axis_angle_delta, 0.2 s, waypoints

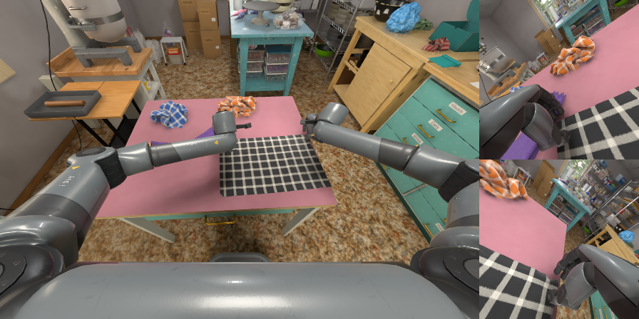R 672 -323 154, 2 -3 -100, 99 -14 3, 30, tips 17 23 124, 26 70 125, 6 70 125, -15 71 121. L 640 70 150, 3 1 -100, -95 -31 -3, 30, tips 17 -23 124, 26 -70 124, 6 -70 125, -15 -70 121. Base. Head 0 54. Camera 123 0 701, 58 0 -81, 0 -100 0

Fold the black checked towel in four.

right position: 0.0 0.0 -2.3; rotation: -0.50 0.04 0.87 0.2; gripper: 3.0; thumb: 0.0 0.0 0.0; index: 0.0 0.0 0.0; middle: 0.0 0.0 0.0; ring: 0.0 0.0 0.0
left position: 0.1 -0.1 -2.3; rotation: -0.09 -0.28 -0.96 0.3; gripper: 3.0; thumb: 0.0 0.0 0.0; index: 0.0 0.0 0.0; middle: 0.0 0.0 0.0; ring: 0.0 0.0 0.0
base: 0.1 0.0 0.0
